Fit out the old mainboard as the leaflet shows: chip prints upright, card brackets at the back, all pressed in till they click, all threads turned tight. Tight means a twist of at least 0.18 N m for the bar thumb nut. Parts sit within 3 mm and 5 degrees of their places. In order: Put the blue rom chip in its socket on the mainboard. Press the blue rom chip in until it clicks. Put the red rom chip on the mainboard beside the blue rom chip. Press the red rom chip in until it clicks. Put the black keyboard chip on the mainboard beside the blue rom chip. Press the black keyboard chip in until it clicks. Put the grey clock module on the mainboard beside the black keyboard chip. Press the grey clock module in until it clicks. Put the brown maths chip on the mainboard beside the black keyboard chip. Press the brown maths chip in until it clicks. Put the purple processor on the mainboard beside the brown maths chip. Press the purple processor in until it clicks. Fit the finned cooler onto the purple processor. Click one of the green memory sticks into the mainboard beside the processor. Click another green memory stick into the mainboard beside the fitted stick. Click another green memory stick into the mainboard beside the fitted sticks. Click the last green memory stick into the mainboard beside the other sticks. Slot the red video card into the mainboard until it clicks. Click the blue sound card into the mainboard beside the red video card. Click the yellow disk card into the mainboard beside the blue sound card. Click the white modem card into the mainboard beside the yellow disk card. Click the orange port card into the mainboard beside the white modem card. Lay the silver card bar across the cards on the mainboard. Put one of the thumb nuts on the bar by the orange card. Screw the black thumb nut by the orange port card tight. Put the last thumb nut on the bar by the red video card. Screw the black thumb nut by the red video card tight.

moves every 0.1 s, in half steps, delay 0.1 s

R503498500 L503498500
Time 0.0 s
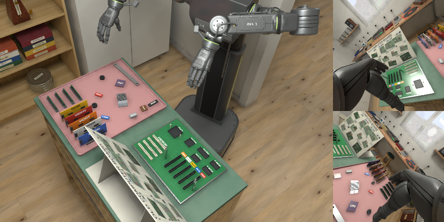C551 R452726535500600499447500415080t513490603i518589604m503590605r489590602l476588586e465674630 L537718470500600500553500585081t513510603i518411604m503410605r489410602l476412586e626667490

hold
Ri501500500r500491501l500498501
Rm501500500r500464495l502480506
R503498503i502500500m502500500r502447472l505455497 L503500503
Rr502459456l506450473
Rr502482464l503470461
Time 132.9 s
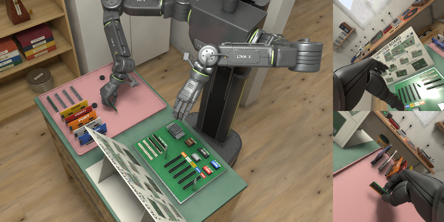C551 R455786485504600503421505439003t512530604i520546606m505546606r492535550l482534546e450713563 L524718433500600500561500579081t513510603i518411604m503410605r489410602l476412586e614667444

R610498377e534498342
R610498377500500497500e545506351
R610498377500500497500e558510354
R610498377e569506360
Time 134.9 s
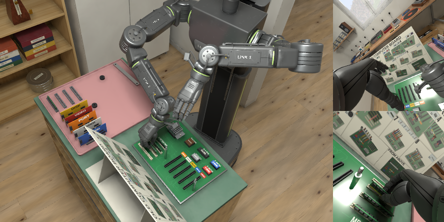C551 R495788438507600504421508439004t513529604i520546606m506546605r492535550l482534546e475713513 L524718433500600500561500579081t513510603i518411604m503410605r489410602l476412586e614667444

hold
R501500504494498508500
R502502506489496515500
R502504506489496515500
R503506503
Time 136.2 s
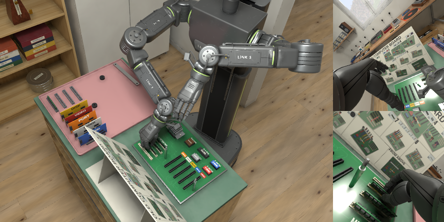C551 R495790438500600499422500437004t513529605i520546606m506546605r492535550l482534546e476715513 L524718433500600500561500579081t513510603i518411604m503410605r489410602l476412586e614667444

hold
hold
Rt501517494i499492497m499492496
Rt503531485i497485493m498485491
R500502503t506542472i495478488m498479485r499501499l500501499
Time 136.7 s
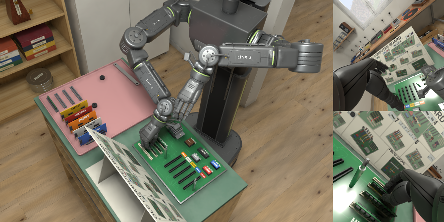C551 R495790438500600499422500437001t513531604i521545605m506545605r492535550l482534546e476715513 L524718433500600500561500579081t513510603i518411604m503410605r489410602l476412586e614667444

R500504503r499501498l501501498
R500508503t507542471i493478488m497478485
R500510503t507541471i494477487r500501498l500500498
R500516503m498479485
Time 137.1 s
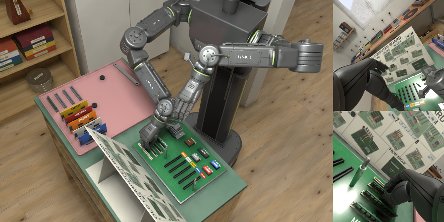C551 R495791438500600499422499437000t513531604i520544605m505544605r491536548l482535544e476715513 L524718433500600500561500579081t513510603i518411604m503410605r489410602l476412586e614667444

R500520503
R500522503
hold
hold
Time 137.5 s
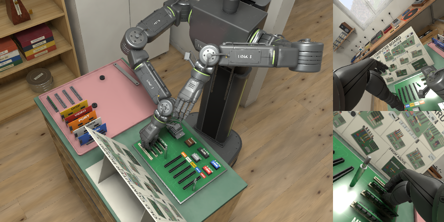C551 R496791438500600498422499437000t513532604i520544605m505544604r491536548l482535543e476716512 L524718433500600500561500579081t513510603i518411604m503410605r489410602l476412586e614667444

hold
R500508503
R500498503t505534481i495483491m499484491
Rt501513495i498494497m499494497
R500498503t500499500i500501500m501500500
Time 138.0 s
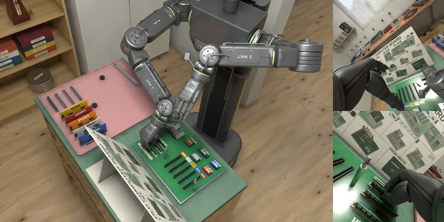C551 R495791438500600499422499437001t513531604i521544605m505544605r491536548l482535543e476716513 L524718433500600500561500579081t513510603i518411604m503410605r489410602l476412586e614667444

Rt500499500m501501500
Rt500499499i500502500m500502499
Rt500499499i500502500m500502499
Rt500496500i500507500m500506500r500499501l500500501
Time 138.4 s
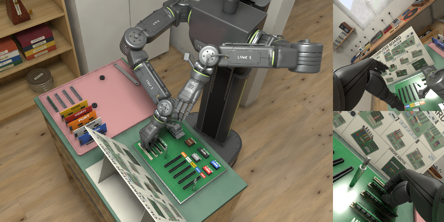C551 R495791438500600499422500437006t513528604i520547605m505547604r491536548l482535543e476716513 L524718433500600500561500579081t513510603i518411604m503410605r489410602l476412586e614667444

Ri500506500l500499503
Rt500498501m500504501r500498503
Rr500498504l501499504
R500496503t500500501r500499505l501499503
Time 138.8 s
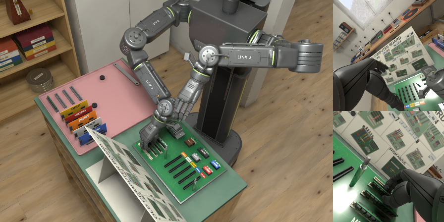C551 R495791438500600499422500437014t512526604i520553605m505552605r492534550l481534546e476716513 L524718433500600500561500579081t513510603i518411604m503410605r489410602l476412586e614667444

R500488503r500500504l501499503e502486499
R500474503t500498500i500502500m500502500e498478501
R494450505r500500502
R484430512m500502500l500500501
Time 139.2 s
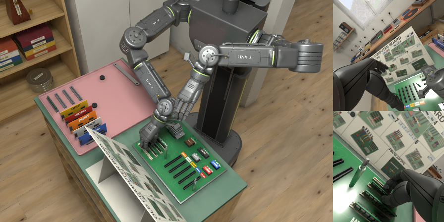C551 R495789439500600499422500437016t512525605i520554605m505553605r492534554l482532549e476713513 L524718433500600500561500579081t513510603i518411604m503410605r489410602l476412586e614667444

R452422527
R418428546
R384448562e431462588
R365470573e428474600
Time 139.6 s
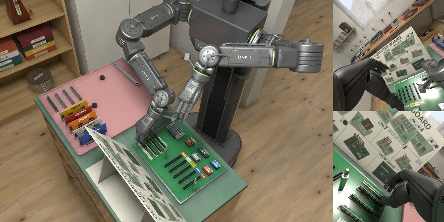C551 R488778442500600499422499437018t512524605i520555605m505555605r492534556l482532550e468706522 L524718433500600500561500579081t513510603i518411604m503410605r489410602l476412586e614667444

R356486579e434480606
R353494581e441494605
R353498581e449496606
R353498581501502502500e458500601
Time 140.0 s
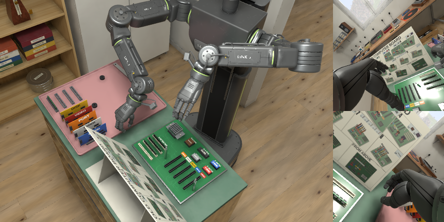C551 R465775454500600499422499437018t512524605i520555605m505555605r492534556l482532550e457704538 L524718433500600500561500579081t513510603i518411604m503410605r489410602l476412586e614667444

R352498580e465504597
R352498580e473504590
R353498581500502500500e479504585
R353498581
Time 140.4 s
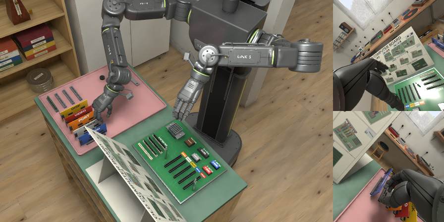C551 R442775466500600499422500437018t512524605i520555605m505555605r492534556l482532550e452704554 L524718433500600500561500579081t513510603i518411604m503410605r489410602l476412586e614667444

R353498581500502500500
R352496580
R352496580501502502500
R352496580e497516530
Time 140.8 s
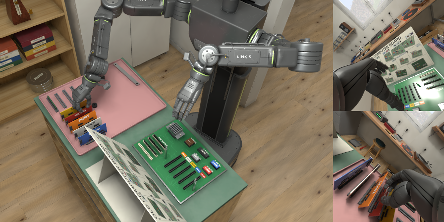C551 R418775478501600499422500438018t512524605i520555605m505555605r492534556l482532550e451706564 L524718433500600500561500579081t513510603i518411604m503410605r489410602l476412586e614667444

R355498580e498518515
R355500580e500522503
R363520575
R380544566
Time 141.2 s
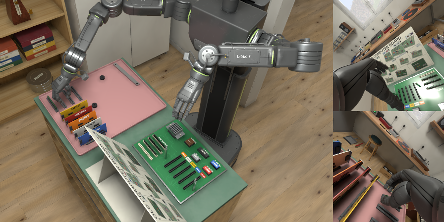C551 R395776490501600500421501438018t512524605i520555605m505555605r492534556l482532550e450709566 L524718433500600500561500579081t513510603i518411604m503410605r489410602l476412586e614667444

R413564547
R448572529
R478556514
hold
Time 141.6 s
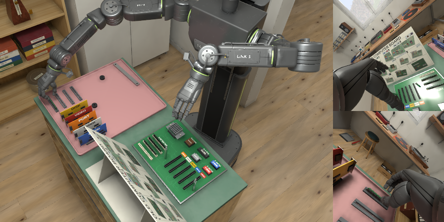C551 R381785497501600500421501438018t512524605i520555605m505555605r492534556l482532550e451718561 L524718433500600500561500579081t513510603i518411604m503410605r489410602l476412586e614667444

hold
hold
hold
hold
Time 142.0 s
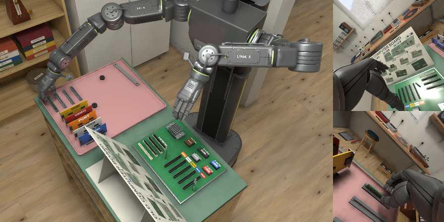C551 R380788497500600500421500438018t512524605i520555605m505555605r492534556l482532550e451720560 L524718433500600500561500579081t513510603i518411604m503410605r489410602l476412586e614667444

hold
hold
R506498500
R510498499
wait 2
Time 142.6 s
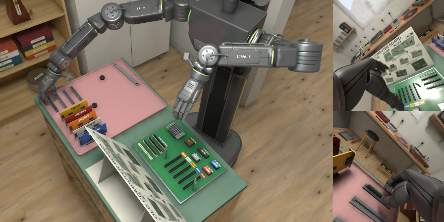C551 R381788497500600500421500438018t512524605i520555605m505555605r492534556l482532550e451720560 L524718433500600500561500579081t513510603i518411604m503410605r489410602l476412586e614667444

hold
hold
R503506500
R504516499
R504524499
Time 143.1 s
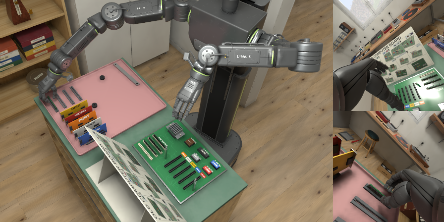C551 R381789497500600500421500438018t512524605i520555605m505555605r492534556l482532550e451720560 L524718433500600500561500579081t513510603i518411604m503410605r489410602l476412586e614667444

R504526502501502502500t500504500i500497500m500497500
R504522502t500507500i500495500m500495500
R504518502i500495500m500495500
R503510500500500500500t500506500i500494500m500495500
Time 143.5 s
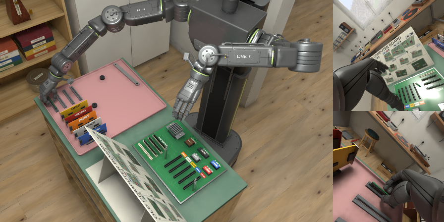C551 R381793497500600500421500439008t512529605i520551605m505550605r492534556l482532550e452722558 L524718433500600500561500579081t513510603i518411604m503410605r489410602l476412586e614667444

Rt500506500i500494500m500495500
Ri499494500m500495500
Rt501505498i499498499m500499499
R504500502t501508497i499498498m500499498r500500498l500501498
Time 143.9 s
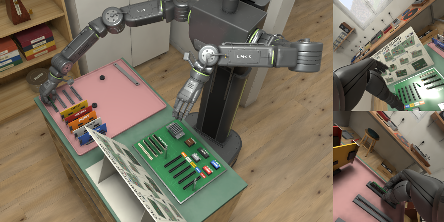C551 R381794497500600500421500439004t512531606i520547606m506547606r492534556l482532550e452723558 L524718433500600500561500579081t513510603i518411604m503410605r489410602l476412586e614667444

Rl501500498
Rt501506498m499498499r500500497l501500498
Ri499496499m499497499l501500498
R504496502
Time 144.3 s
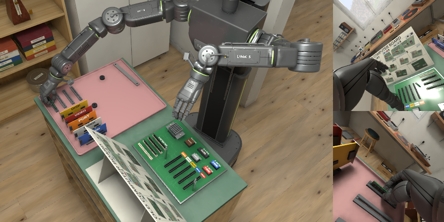C551 R381794497500600500421500439003t512532605i520548605m505548605r492534553l483533548e452723558 L524718433500600500561500579081t513510603i518411604m503410605r489410602l476412586e614667444

R504490502r500501498
R504482502
R504470502i499497499l500501499
R506456500
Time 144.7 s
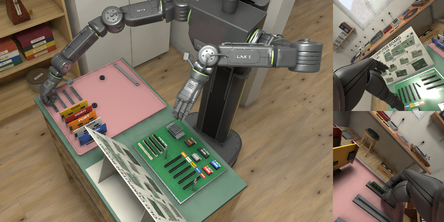C551 R381792497500600500421500439004t512532605i520548606m505548605r492535551l483533546e452722559 L524718433500600500561500579081t513510603i518411604m503410605r489410602l476412586e614667444

R506438500e495460512
R511418498
R534402484
R563396466
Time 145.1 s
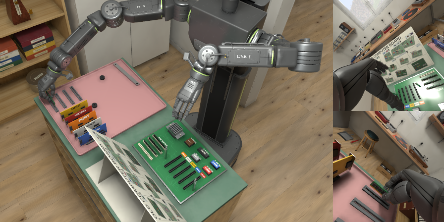C551 R382781496500600500421500439004t512532605i520548606m505548605r492535551l482534546e451715562 L524718433500600500561500579081t513510603i518411604m503410605r489410602l476412586e614667444

R598420445
R626452432
R644480421e503462492
R650494416498500501500e504468475
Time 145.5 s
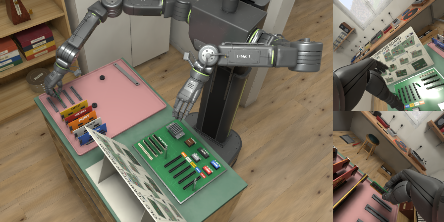C551 R398772487499600500421500439004t512532605i520548606m505548605r492535551l482534546e450706566 L524718433500600500561500579081t513510603i518411604m503410605r489410602l476412586e614667444

R654500415
R654502415t500506498r500500499
R654502415
R653502416e515488423
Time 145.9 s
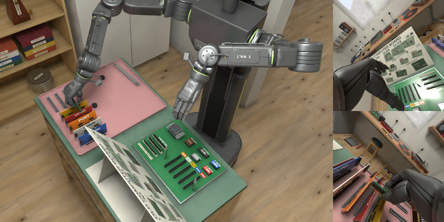C551 R422772474499600500421499439003t512532605i520548606m505548605r492535550l482534546e451703560 L524718433500600500561500579081t513510603i518411604m503410605r489410602l476412586e614667444

R653502416
R651500415498500501500
R651500415e532498397
R651502415e540500393
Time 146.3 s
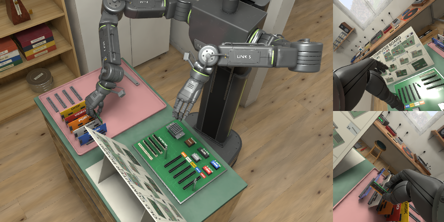C551 R445772460498600499420498439003t512532605i520548606m505548605r492535550l482534546e455701546 L524718433500600500561500579081t513510603i518411604m503410605r489410602l476412586e614667444

R653504416e550500387
R653502416e557504389
R651502418e568508384
R650506419e575514389
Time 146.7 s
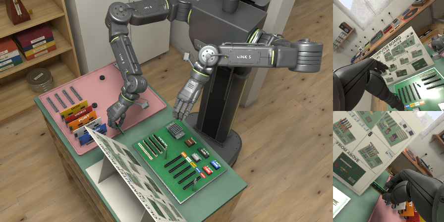C551 R468773447498600499420498439003t512532605i520548606m505548605r492535550l482534546e463701529 L524718433500600500561500579081t513510603i518411604m503410605r489410602l476412586e614667444

R638530424498498501500e579530396
R623556434e580544406
R589574453
R554578474
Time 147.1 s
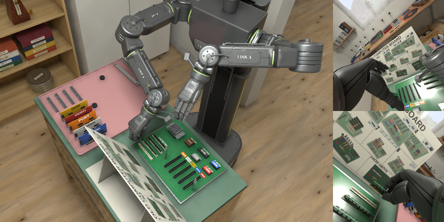C551 R488780436497600499421498439003t512532605i520548606m505548605r492535550l482534546e475707514 L524718433500600500561500579081t513510603i518411604m503410605r489410602l476412586e614667444

R523560490
hold
hold
hold
